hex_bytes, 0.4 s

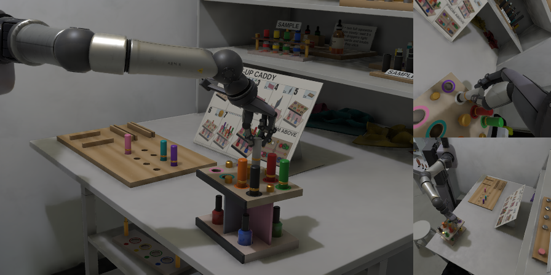R 119 357 1130, 0 100 0, 87 0 50, 12, tips 13 25 104, 20 50 105, 6 51 105, -8 36 47. Base. Camera 1327, 1 30 96, 100 -2 0

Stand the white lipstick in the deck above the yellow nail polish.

81C7E386D7DF7B37EBFE9800800800800800800800800800800800800800800800
